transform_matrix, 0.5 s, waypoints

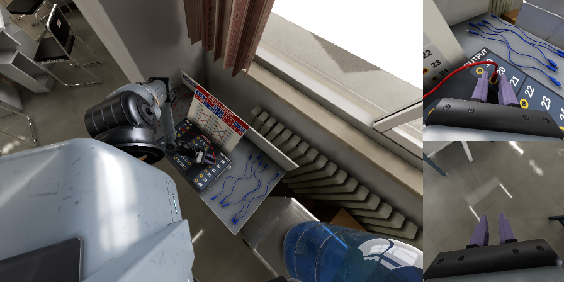R -278 33 820, -51 5 -86, -2 100 7, 24. L 241 250 867, 71 -42 -56, -51 -86 0, 24. Base. Head 74 69. Camera 175 54 1745, 10 35 -93, 96 -27 0
right matrix: -0.858 -0.015 -0.513 -0.278 -0.048 0.998 0.051 0.033 0.511 0.069 -0.857 0.820; gripper: 0.024
left matrix: 0.479 -0.513 0.712 0.241 -0.290 -0.858 -0.423 0.250 0.829 -0.004 -0.560 0.867; gripper: 0.024
base: 0.000 0.000 0.000
head: 1.293 1.199

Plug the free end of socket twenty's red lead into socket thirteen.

left matrix: 0.752 -0.535 0.385 0.175 -0.459 -0.845 -0.276 0.319 0.473 0.031 -0.881 0.961
